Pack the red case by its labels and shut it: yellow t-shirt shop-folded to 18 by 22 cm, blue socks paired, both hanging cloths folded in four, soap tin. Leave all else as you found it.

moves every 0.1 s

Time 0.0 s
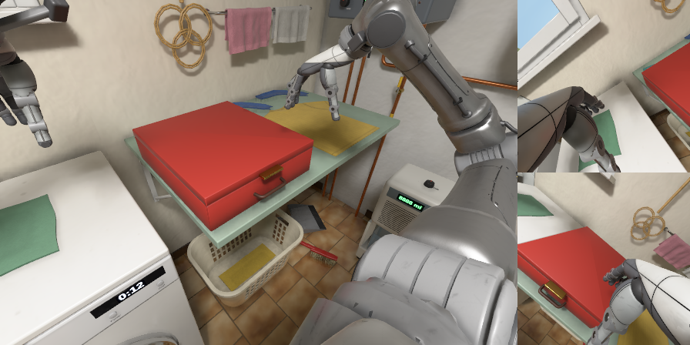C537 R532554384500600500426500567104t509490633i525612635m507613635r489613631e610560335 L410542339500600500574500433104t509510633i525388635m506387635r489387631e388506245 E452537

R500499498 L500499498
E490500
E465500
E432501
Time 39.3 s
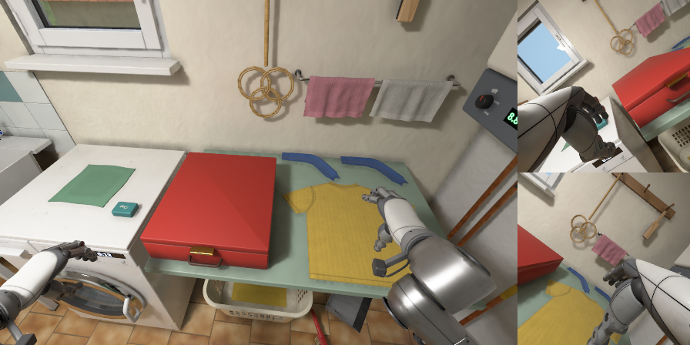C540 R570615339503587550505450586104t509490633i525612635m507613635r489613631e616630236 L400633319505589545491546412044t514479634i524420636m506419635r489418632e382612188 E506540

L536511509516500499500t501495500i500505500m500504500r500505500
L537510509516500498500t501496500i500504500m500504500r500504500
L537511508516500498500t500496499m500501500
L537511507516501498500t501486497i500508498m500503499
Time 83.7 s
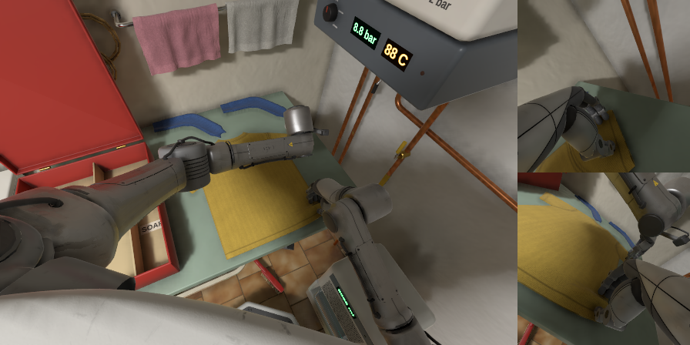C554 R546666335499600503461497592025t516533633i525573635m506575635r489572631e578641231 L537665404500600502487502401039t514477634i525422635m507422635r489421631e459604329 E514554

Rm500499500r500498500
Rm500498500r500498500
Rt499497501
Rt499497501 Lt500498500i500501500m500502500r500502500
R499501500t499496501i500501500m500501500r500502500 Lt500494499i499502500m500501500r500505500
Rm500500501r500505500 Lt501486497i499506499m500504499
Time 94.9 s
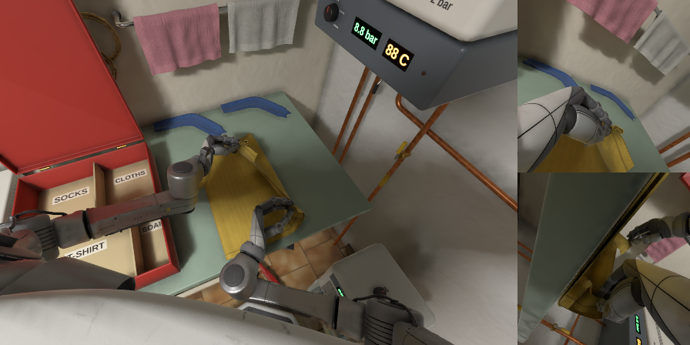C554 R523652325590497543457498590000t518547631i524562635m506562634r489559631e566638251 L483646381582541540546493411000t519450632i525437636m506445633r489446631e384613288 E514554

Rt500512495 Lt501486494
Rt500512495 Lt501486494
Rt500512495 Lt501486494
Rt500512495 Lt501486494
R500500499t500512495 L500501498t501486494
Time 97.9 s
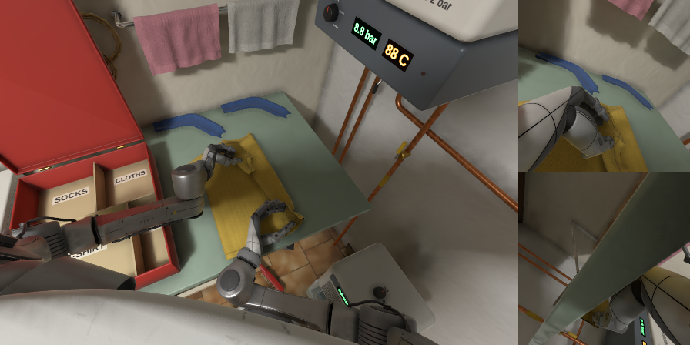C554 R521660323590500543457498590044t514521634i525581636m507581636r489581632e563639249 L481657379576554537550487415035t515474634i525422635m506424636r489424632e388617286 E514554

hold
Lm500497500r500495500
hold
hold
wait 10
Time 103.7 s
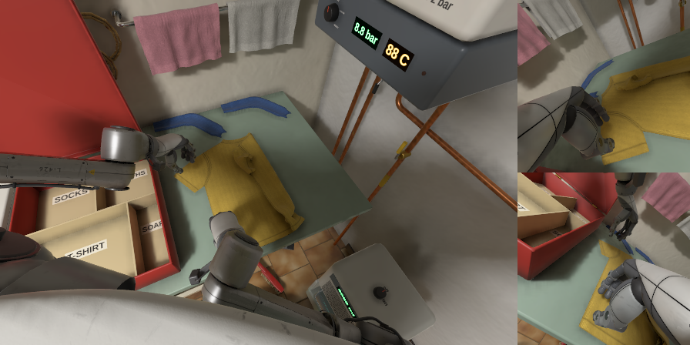C554 R477658305500600503464497593032t515527634i525575635m506575636r489575631e558641241 L442649364506600502450505414032t515473634i525425635m506425635r488425632e361560298 E514554

R501512499500500501500 L499516498500514504500
R501510499 L500521498500511503500
R501509499e504499501 L501525499501508503500
R500508499 L501525499
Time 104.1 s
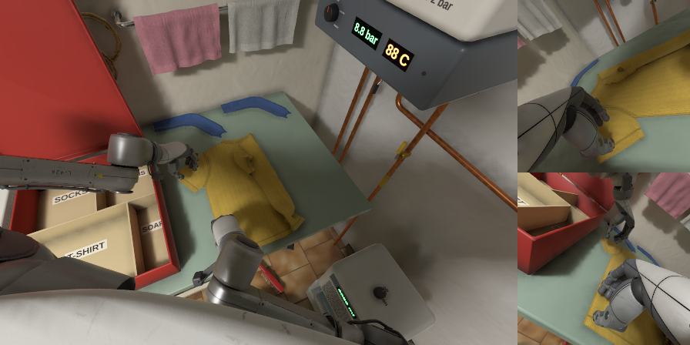C554 R478663305499600503464497593032t515527634i525575635m506575636r489575631e560642240 L442660364501600502437503422032t515473634i525425635m506425635r488425632e363564300 E514554

R500507499 L501521499
R501506498 L500514498
R501505498 L500507498500500500500
R501503499 L501503499
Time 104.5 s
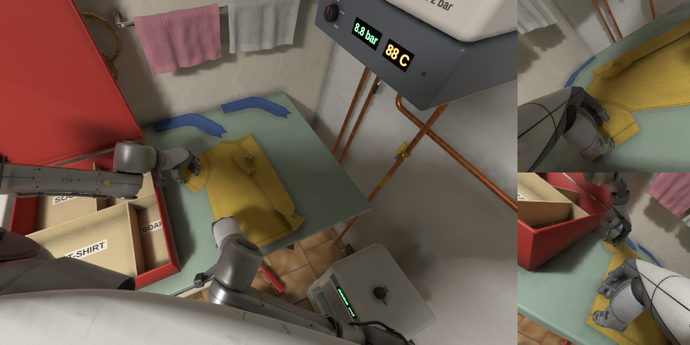C554 R477665305499600503464497593032t515527634i525575635m506575636r489575631e561642239 L442665364501600502437503422032t515473634i525425635m506425635r488425632e364569300 E514554

R501503499 L501502499
hold
hold
Rt500502501i500498500m500497500r500498500 L501501500t500498500i500502500m500502500r500502500
R500502500t500507499i500496499m500497499r500494500 L502501500t501492499i500503500r500505500
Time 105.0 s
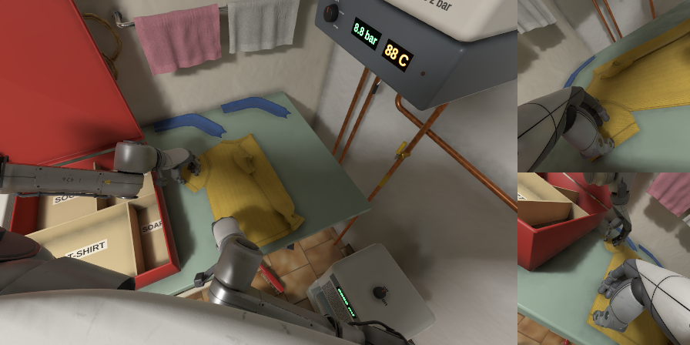C554 R477665306499600503464497593032t515527634i525574635m506575636r489575631e561642240 L442665365501600502437502422032t515473634i525426635m506425635r488425632e365570301 E514554

Rt501515497i499491498m500495499r500494500 L502501501t501484496i499508498m500504499
Rt502522494i499488497m500493498r500494500 L502501501t502478494i499511497m500506498r500504500
Rt501518494 L502501501t501482494i499510497m500506498r500503500
Rt500511496i500493498m500495498r500496500 L502499501t500490497r500503500
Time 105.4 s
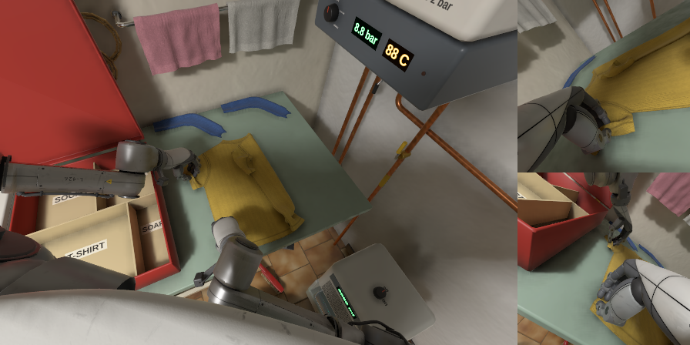C554 R477666306499600503464497593004t518546630i524563633m506568634r489568631e561642240 L443666365501600502437502422004t518454629i524436633m506432633r489431632e365570301 E514554

R501500499t499505498i500495499m500496499r500496500 L502498500t499495499i500504500m500503500r500503500
Rt499504499 L502499500t499496499m500503500r500503500
R500499500t499505499i499495499m500497500r500498500 L502499501t499496499i500505499m500503500r500503500
Rt499506498i499494498m500497500r500498500 L502499501t499494498i499506498m500504499r500503500
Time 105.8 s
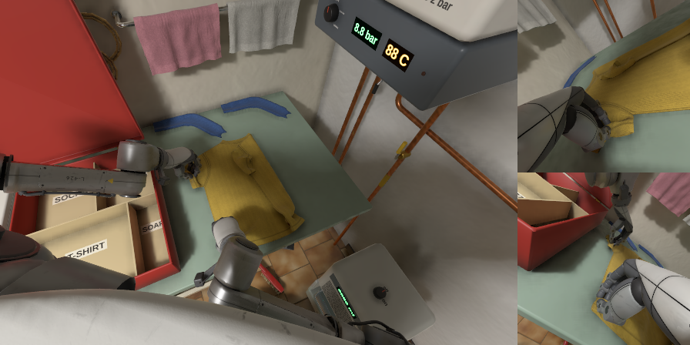C554 R477666306499600503464497593000t518547630i524562633m506564633r489564631e560642240 L443666366501600502437503422000t519452629i524437633m506435633r489434632e366571302 E514554

Rt499507498i499493498m500497500r500498500 L502499501t499493498r500503500
Rt499507498m500497500r500497500 L502499500t499493498i499506498m500503500
R501500500t499507498 L502499500t499493498i499507498r500502500
Rt500508497i499492497m500496499r500498500 L502499500t499493497m500502500r500502500
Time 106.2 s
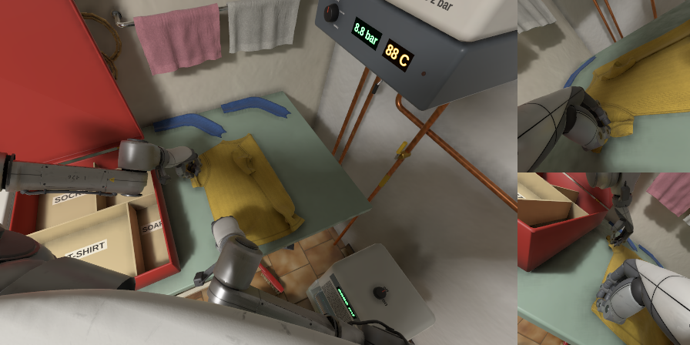C554 R477666306499600503464497593000t518547630i524562634m507563634r489561631e560642240 L444666366501600502437503422000t519451630i524437634m506438633r489437632e366571302 E514554

Rt500509497i499491497r500498500 Lt500492497i499508497m500503499e502498504
R500500499t500509497 L501499500t500492497i499509497r500502500
Rt500509497 Lt500492497
Rt500509496i499490497m500496499r500499500 Lt500492497
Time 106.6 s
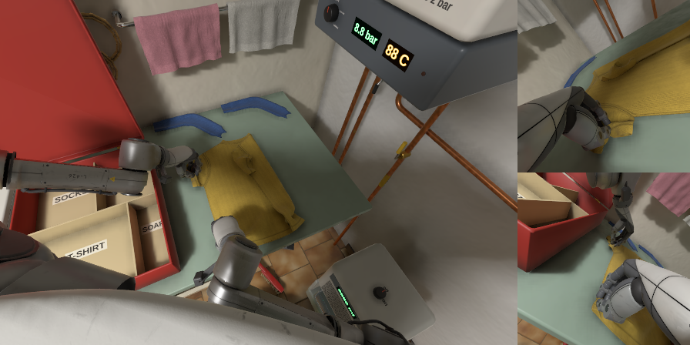C554 R477666306499600503464497593000t518547631i524562634m507562634r489559632e560642240 L444666367501600502437503422000t519451630i524437634m507439633r489440632e366570303 E514554

Rt500509496 Lt500491497
Rt500510496r500499500 Lt500491496
Rt500510496m499496499r500499500 Lt500491496i499510497m500503499r500501500
Rt500511496i499490497 Lt500491496
Rt500511496r500499500 Lt500491496
Rt500511496m500496499r500499500 Lt500490496
Rt500512495i498490496m500495498r500498500 Lt500490496m499503499r500501500
R501500499499500501500t500512495 L501499499t500490496
R502494499498500503500t501512495i498489496 L501492499499502501500t500490496
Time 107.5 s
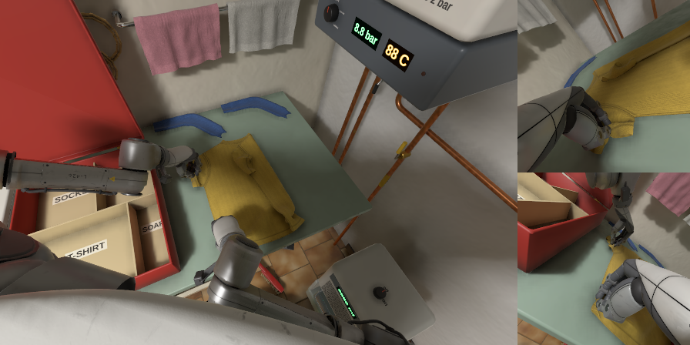C554 R477665306498600502464497593000t518547631i525561635m506560634r489557632e560641240 L444665367501600502437502422000t518452631i524438635m506440633r489441632e366570303 E514554

R503489500497500506500t501512495 L502485500499504501500t500490496
R504487500497500508500t501512495 L504481501499504501500t500490496
R505487500496500509500t501513495 L505482500498504501500t500490496
R506487501495500511500t501513495 L506483501498505502500t500490496
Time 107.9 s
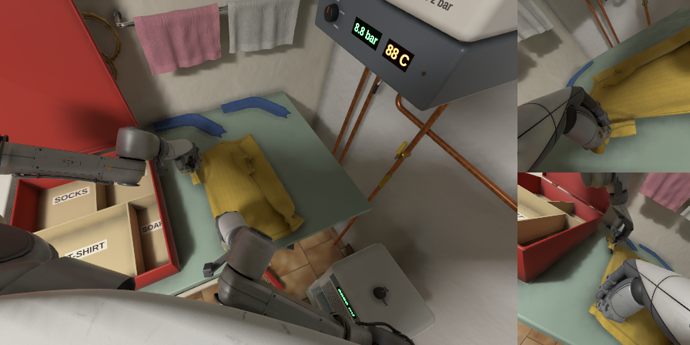C554 R478660306486599497464498593000t518547632i525560635m506559634r489557632e563642239 L445658367500600500432499427000t519451631i524438635m506440633r489442632e367562306 E514554

R507488502494500514500t501513495 L507484502498505502500t500490496
R509490503493500516500t501513495r500499500 L508484503498504502500t500490496
R510490503493500516500t501513495e521499498 L509485502499504502500t500490496i499510497
R511490503493500516500t501513495e527497503 L510486503499505502500t500490496
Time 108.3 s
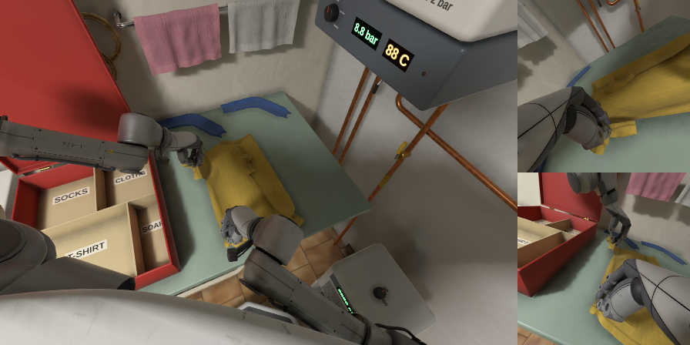C554 R481656308464592487465499594000t518547632i525561635m506559634r489556632e569642237 L449652368497600498427496431000t518452631i524438635m506440633r489442632e369555311 E514554

R511491503494500516500t501513495e526496502 L511487504498505501500t500489495m500503499
R512492503494500516500t501513495m500495499e523497498 L513487504498504501500t500489495i499511496r500501500
R513493503493500516500t501513495i498488496e521497496 L513488504499504502500t500489495
R513494504493500516500t501513494m500495498e520496496 L514490504499505502500t500489495
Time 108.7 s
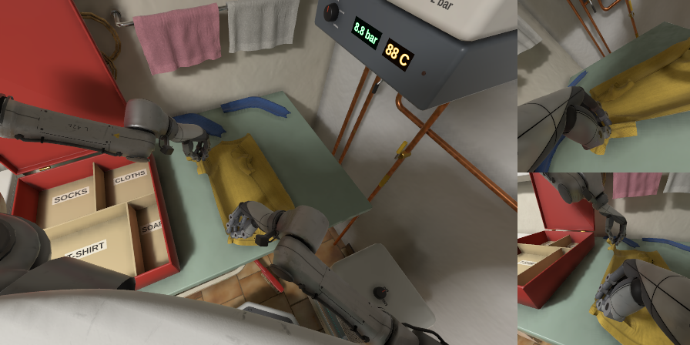C554 R485652309444580478464500593000t518547632i525560635m506559635r489556632e580640236 L453647371494600496423493437000t518452631i525438635m506440633r489442632e373549316 E514554

R513495504493500515500t501514494r500499500e520495497 L514491505499505502500t500489495m500503499
R514496504493499516500t501515494m500495498e521494498 L515492506498504502500t500489495
R514497504494499516500t501515494i497488495e521494499 L516493506498504503500t500489495
R514498505494500516500t501515494e521493500 L516494505498505503500t500488495
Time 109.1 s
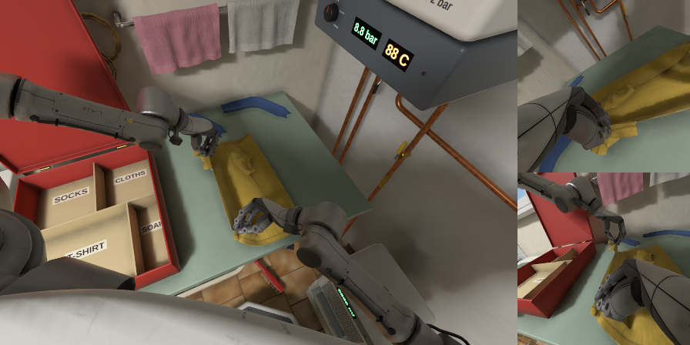C554 R489650311427562471463501593000t518547632i525560635m507559635r489555632e589638234 L460645373491599493419488442000t518452631i525438635m506440634r489442632e379546323 E514554

R514499505493500516500t501515494r500499500 L516495505498505503500t500488495
R514500504493500516500t501515493 L516497506498504503500t500488495
R514500503493500516500t501515493m499494497 L516499506498504503500t500488495
R514501504493500515500t501515493 L516499505498505503500t500488495m500503499
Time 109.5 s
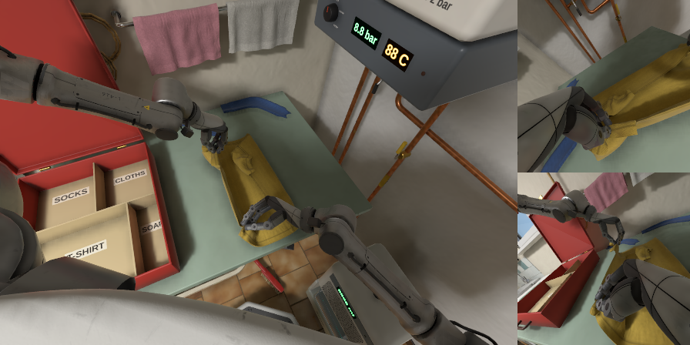C554 R494649313415540465463501593000t518547632i525560635m506558635r489554632e597634234 L466644376486599491416483448000t518452631i525438635m506440634r489442632e386543330 E514554

R513503504493500515500t501515494 L516500505499505503500t500488495
R512504504493500516500t501515494 L516502505499504503500t500488495e522495516
R511503503493500515500t501515494 L514503505499504504500t500488495e524496516
R507501501496500510500t501515494 L509501502t500488495e516500510
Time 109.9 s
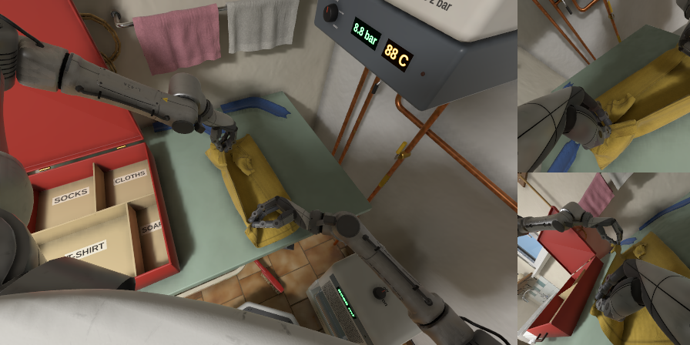C554 R499650315409517463463502593000t518547632i525560635m506558635r489554632e600632235 L472645379480598490414478454000t518452631i525438635m506440634r489442632e395541336 E514554

R503500499t501515494 Lt500488495
Rt501515494 Lt500488495
Rt501515494 Lt500488495
Rt501515494 Lt500488495r500501500
